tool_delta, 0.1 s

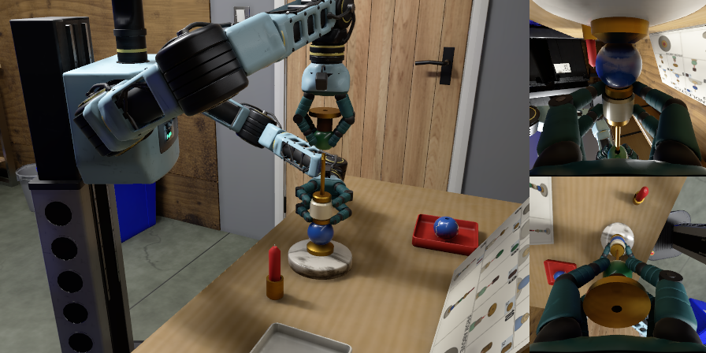R 106 232 834, 0 100 0, -98 0 21, 19, tips 19 -17 130, 19 18 130, -19 16 129, -19 -18 130. L 106 380 837, -22 0 -98, 98 0 -22, 29, tips 19 24 130, 19 -21 129, -19 -26 130, -19 27 130. Base. Camera 495, 0 35 94, 100 1 0

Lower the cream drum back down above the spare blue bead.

R501500505500500500485t499511496i500480491m500483493r500518492 L500500500500500500486t500491498i500515495m500523492r500479494 B500500500
